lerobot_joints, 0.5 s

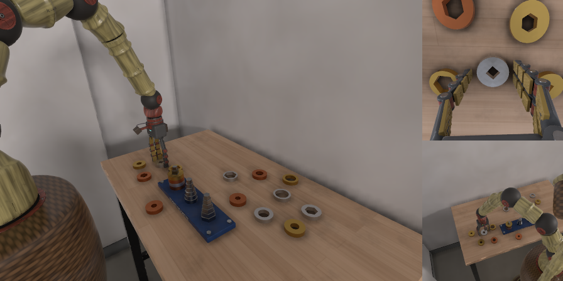R joints -15 32 34 84 0 30 29, 601 149 23, 0 0 -100, 25 97 0, 76. Torso joints 324. Base. Camera 3 -643 533, 70 58 -41, 62 -79 -6
{"j1.pos": -14.5, "j2.pos": 31.7, "j3.pos": 34.0, "j4.pos": 83.9, "j5.pos": 0.2, "j6.pos": 30.3, "j7.pos": 28.6, "grip.pos": 58, "t1.pos": 324.2, "forward.pos": 0.0, "left.pos": 0.0, "turn_left.pos": 0.0}

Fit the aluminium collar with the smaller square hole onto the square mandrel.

{"j1.pos": -14.6, "j2.pos": 31.7, "j3.pos": 34.0, "j4.pos": 83.9, "j5.pos": 0.2, "j6.pos": 30.2, "j7.pos": 28.7, "grip.pos": 30, "t1.pos": 324.3, "forward.pos": 0.0, "left.pos": 0.0, "turn_left.pos": 0.0}
